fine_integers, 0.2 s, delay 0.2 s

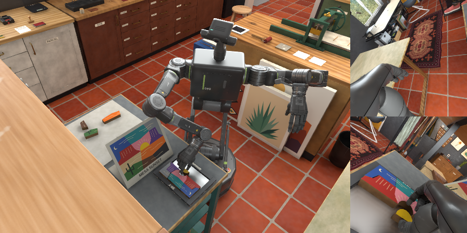R 491 -114 760, 23 -16 -96, 78 -55 28, 20, tips 15 22 124, 15 71 125, 6 44 74, -10 40 66, -22 40 59. L 330 365 1040, -1 0 -100, -100 0 1, 96, tips 15 12 123, 21 -106 124, 4 -106 125, -13 -107 122, -28 -104 102. Base. Camera 1310 -62 1913, -73 -10 -68, -15 99 1
49136,-11379,75988,25637,13279,1903,2026,1468,2222,12439,1523,7142,12541,595,4353,7364,-988,4039,6554,-2193,3970,5862,32983,36468,104039,22207,-22174,-69,9600,1506,1199,12309,2108,-10568,12423,399,-10622,12529,-1253,-10688,12155,-2814,-10439,10221,0,0,0

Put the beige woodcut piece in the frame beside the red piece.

50737,-12671,76130,25325,13112,2032,2006,1484,2193,12441,1507,7125,12537,569,4370,7363,-989,4045,6602,-2112,3913,5966,33029,36414,104110,22221,-22188,-72,9600,1506,1198,12309,2108,-10567,12423,399,-10622,12529,-1253,-10688,12155,-2814,-10439,10221,15,-15,-2
